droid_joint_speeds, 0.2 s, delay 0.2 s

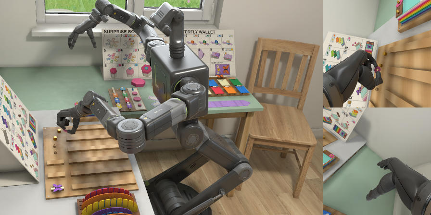R joints 100 99 -59 122 -88 84 -155, 368 -429 255, 0 0 -100, 100 0 0, 96, tips 15 -12 123, 21 106 124, 4 106 125, -13 107 122, -28 104 102. L joints 90 30 -92 110 44 -58 31, 519 5 49, 31 12 -94, -56 83 -7, 8, tips 18 -30 107, 18 -61 108, 6 -45 64, -10 -42 58, -22 -41 53. Torso joints 192. Base. Camera 711 1493 1060, -33 -80 -50, -94 33 10

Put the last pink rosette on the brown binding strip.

[0.01, -0.01, 0.01, 0.00, 0.00, 0.01, 0.00, 0.00, 0.000, 0.000, 0.000, 0.000, 0.000, 0.000, 0.000, 0.000, 0.000, 0.000, 0.000, 0.000, 0.000, 0.000, 0.000, 0.01, -0.44, 0.10, -0.09, -0.04, -0.56, 0.83, 1.00, 0.000, 0.000, 0.000, 0.000, 0.000, 0.000, 0.000, 0.000, 0.000, 0.000, 0.000, 0.000, 0.000, 0.000, 0.000, -0.003, 0.000, 0.000, 0.00]
